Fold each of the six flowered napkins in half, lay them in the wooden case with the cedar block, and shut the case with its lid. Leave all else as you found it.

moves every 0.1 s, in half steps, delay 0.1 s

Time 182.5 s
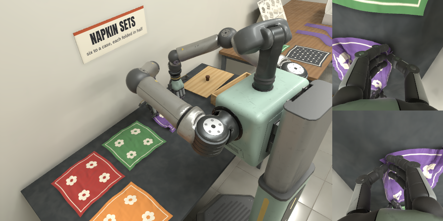C540 R500724546500600500565499424000t500492644i523507646m500510646r477507646e567623526 L465724513501600500427500569000t500508644i523493646m500491646r477494645e465623443

R501470498502500501500 L502472497
R501478498 L502478497
R501486498 L502486497
hold
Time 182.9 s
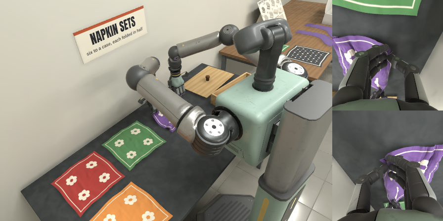C540 R500718546500600500565500424000t500492644i523507646m500510646r477507646e568620526 L465718513500600500429500570000t500508644i523493646m500491646r477494645e466619443

hold
hold
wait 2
R504490498 L501490498500502500500
R504482498 L501482498
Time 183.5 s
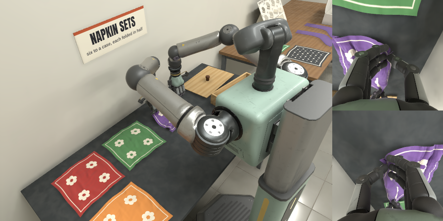C540 R500718546500600500565500424000t500492644i523507646m500510646r477507646e568620526 L465718513500600500428500570000t500508644i523493646m500491646r477494645e466619442

R502470497 L501472498502502501500
R502464497500498500500 L501462498502504501500
R502454497 L500452497500504500500
R505446496 L502446497500506500500
